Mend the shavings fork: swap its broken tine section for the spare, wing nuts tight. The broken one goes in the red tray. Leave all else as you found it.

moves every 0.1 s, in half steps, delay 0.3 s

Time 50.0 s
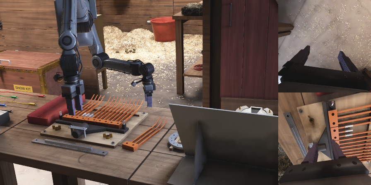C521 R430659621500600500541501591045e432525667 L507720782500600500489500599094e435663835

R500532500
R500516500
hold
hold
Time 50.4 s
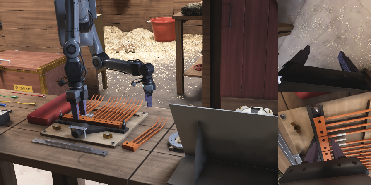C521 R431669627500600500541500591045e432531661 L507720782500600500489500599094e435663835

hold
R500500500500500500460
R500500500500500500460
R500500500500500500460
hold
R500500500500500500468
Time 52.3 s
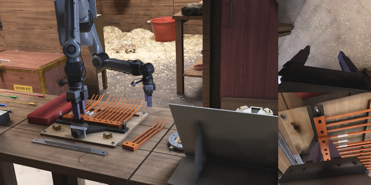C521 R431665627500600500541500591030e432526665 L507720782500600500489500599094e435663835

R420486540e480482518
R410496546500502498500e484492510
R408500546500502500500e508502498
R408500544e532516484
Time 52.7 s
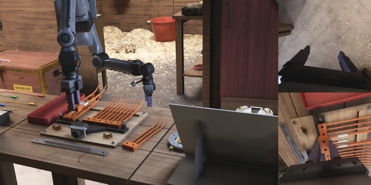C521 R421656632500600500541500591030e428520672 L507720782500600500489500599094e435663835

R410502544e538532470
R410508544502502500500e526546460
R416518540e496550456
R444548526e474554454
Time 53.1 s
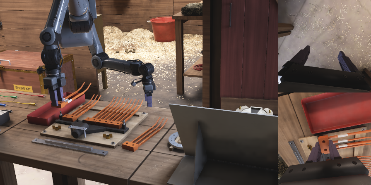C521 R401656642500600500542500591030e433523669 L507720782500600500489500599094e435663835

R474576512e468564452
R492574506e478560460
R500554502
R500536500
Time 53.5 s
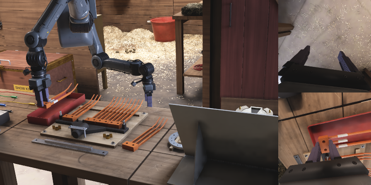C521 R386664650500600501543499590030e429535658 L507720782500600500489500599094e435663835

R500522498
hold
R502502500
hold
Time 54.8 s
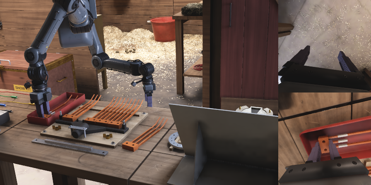C521 R385676650500600500543500590030e427543654 L507720782500600500489500599094e435663835

hold
hold
R500490500
R500472500
R502454500500500500516
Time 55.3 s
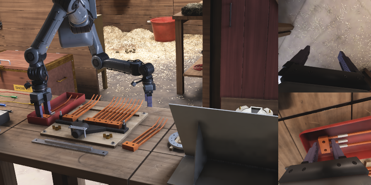C521 R385676650500600500543500590045e427543654 L507720782500600500489500599094e435663835

R504436498
R522432490500492498500
R552440476500482498500
R578460466500474500500
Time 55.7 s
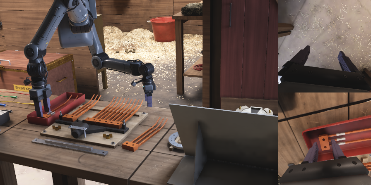C521 R385668650500600500543500590045e429535659 L507720782500600500489500599094e435663835

R592484460500468500500
R596498458500466500500
R596500456500468500500
R598500456500468500500
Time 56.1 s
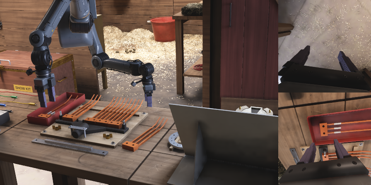C521 R398657644500600500529500596061e439526667 L507720782500600500489500599094e435663836

R598500456500466500500e540502510
R598500456500466500500e538506508
R598500458500466500500e532506506
R598500458500468498500e530510504
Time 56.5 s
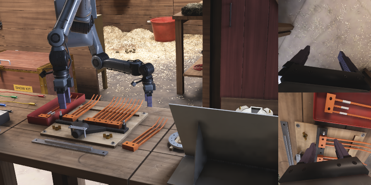C521 R420657634500600500503500600061e447525670 L507720782500600500489500599094e435663836

R598500456500468498500
R596500456498466500500
R596500456498466500500
R598500456500466500500
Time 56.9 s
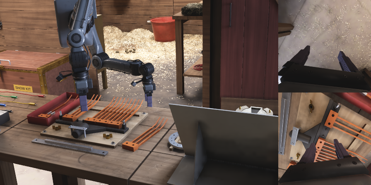C521 R442657624500600501477499597061e454527671 L507720782500600500489500599094e435663836

R598500456500468500500e532530492
R598500458500468498500e534534492
R596500458500466498500
R596500458500466500500
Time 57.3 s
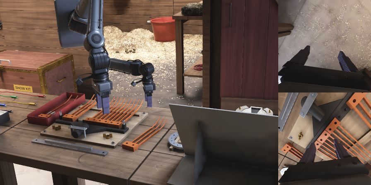C521 R464657614499600500453499588061e461533669 L507720782500600500489500599094e435663836

R598500456498468500500
R596508456498468498500
R590520460500468498500
R568540470500476500500
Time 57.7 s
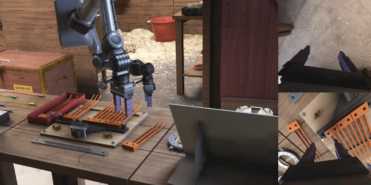C521 R485657605499600501432499573061e467542666 L507720782500600500489500599094e435663835

R534558484498488500500
R510558494
R500544498
R500524500
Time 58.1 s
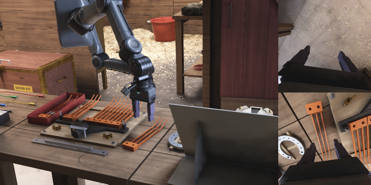C521 R503663597499600500418499558061e471557661 L507720782500600500489500599094e435663835

R500508500
hold
hold
hold
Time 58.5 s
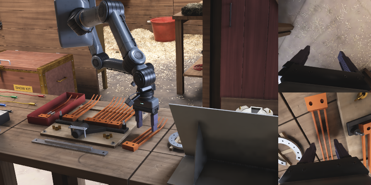C521 R503671596500600500418500557061e472561660 L507720782500600500489500599094e435663835

hold
R500518500
R500534502
R498536502
R500526500
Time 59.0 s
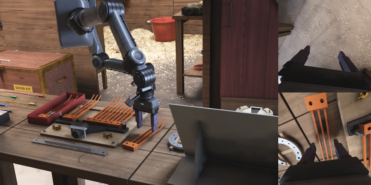C521 R503673596500600500418500557061e472562660 L507720782500600500489500599094e435663835

R500514500
R500504500
hold
R500500500500500500479
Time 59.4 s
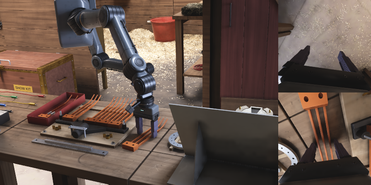C521 R503679597500600500418500557061e472567659 L507720782500600500489500599094e435663835

hold
hold
hold
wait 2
R502500504
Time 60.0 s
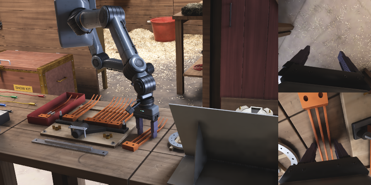C521 R503679597500600500418500557044e472567659 L507720782500600500489500599094e435663835

R508500520500500500496
R518500538
R526500556
R530500566
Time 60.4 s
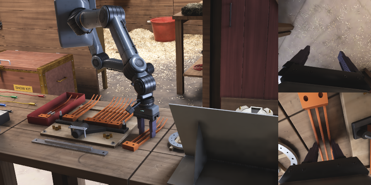C521 R504679598500600500418500557044e473565660 L507720782500600500489500599094e435663835

R528500562
R522500550502500500500
R516498536
R510498524500500500505e498488502
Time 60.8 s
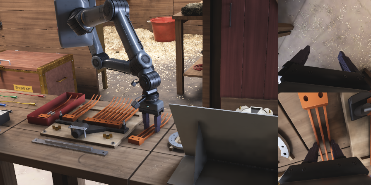C521 R510679611500600499418500557044e478559665 L507720782500600500489500599094e435663835

R506500512
hold
hold
hold
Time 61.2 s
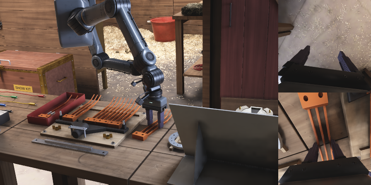C521 R512679617500600500418500557044e478556667 L507720782500600500489500599094e435663835

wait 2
R500498500500500500511
hold
R500500500
hold
R500490500
R500474500
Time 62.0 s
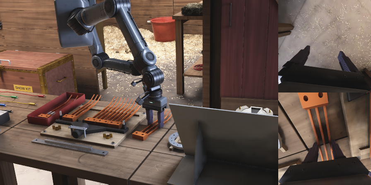C521 R512679617500600500418500557054e478556667 L507720782500600500489500599094e435663835

R496460492500514500490
R486452478500538500500
R474460464500564500500
R464480450500590500500e456502466
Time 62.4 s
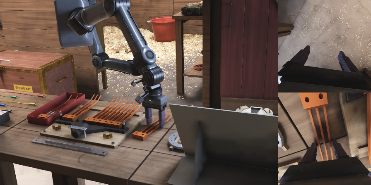C521 R512675617500600500419500558054e476552667 L507720782500600500489500599094e435663835

R460496442502606500500e454518462
R458500440500608500500
R460500442500606500500
R464500446500600500500
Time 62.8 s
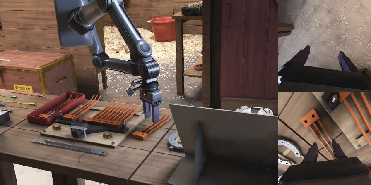C521 R506668608500600500463500593044e467552661 L507720782500600500489500599094e435663835

R470500456500580500500
R480500472500554500500
R490500484500532502500
hold
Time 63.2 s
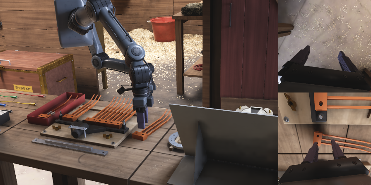C521 R497668596500600500540500592044e457558654 L507720782500600500489500599094e435663835

hold
R500500500
hold
hold
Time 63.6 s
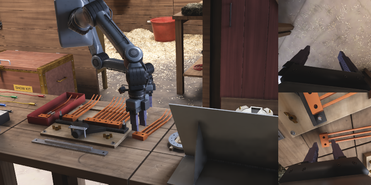C521 R495668593500600500558500582044e457560653 L507720782500600500489500599094e435663835

R500514500
R500528500500498498500
R500532500
R500528500500498500500
R500522500
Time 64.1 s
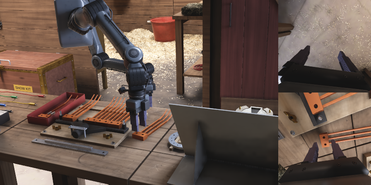C521 R495670593500600500557500582044e457562652 L507720782500600500489500599094e435663835

R500516500
R500510500
hold
hold
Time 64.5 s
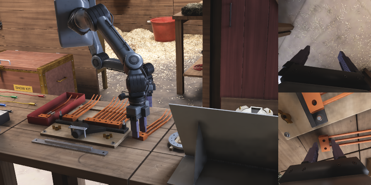C521 R495676593500600500556500583044e457566652 L507720782500600500489500599094e435663835

R500500500500500500460
R500500500500500500460
R500500500500500500460
hold
R500500500500500500467
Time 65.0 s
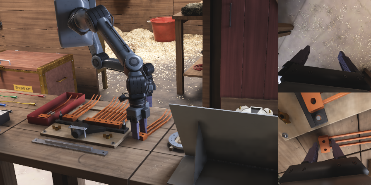C521 R495677593500600500556500583044e458566652 L507720782500600500489500599094e435663835

hold
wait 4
R500486500
R500468500e500470508
R502446500e498458510
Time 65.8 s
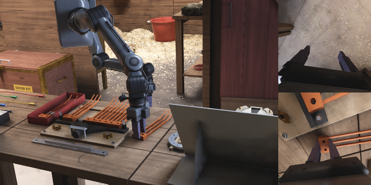C521 R495677593500600500556500583030e458566652 L507720782500600500489500599094e435663835

R496430502
R474424514500498500500
R448430526500496500500
R422458538500494502500
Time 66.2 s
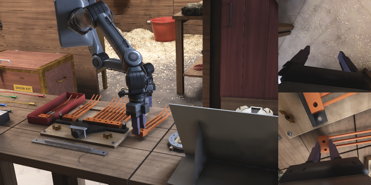C521 R495668593500600500556500583030e456558653 L507720782500600500489500599094e435663835

R406488548502494502500e444434518
R404500552502494500500
R404500550500494500500
R404500550500492500500
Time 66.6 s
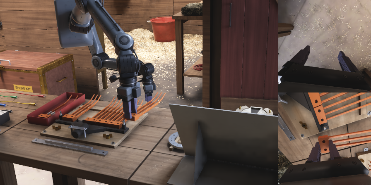C521 R482656599500600499553500585030e444541657 L507720781500600500489500599094e435663835

R404500550502492500500e460458526
R404500550502494502500
R406500550500494502500
R406500550500494500500
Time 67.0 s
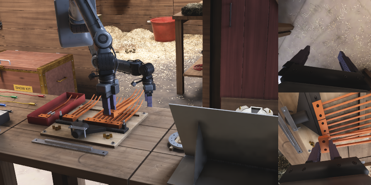C521 R461656611501600499548500588030e433530662 L507720782500600500489500599094e435663835

R408502548502494500500
R430518536502494500500
R454534524
R478536512
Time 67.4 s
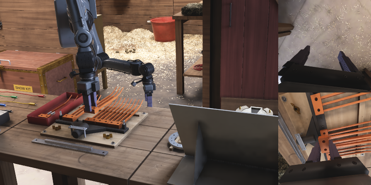C521 R440656622500600499544500590030e424523668 L507720782500600500489500599094e435663835

R494528504
R500514500
hold
hold
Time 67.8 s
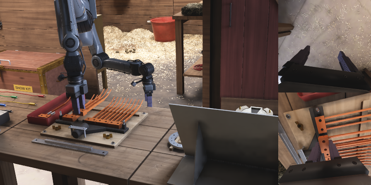C521 R431663627500600500542500591030e423527665 L507720782500600500489500599094e435663835

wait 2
R500502498500498500500
R500506498
R500510500
R500514500
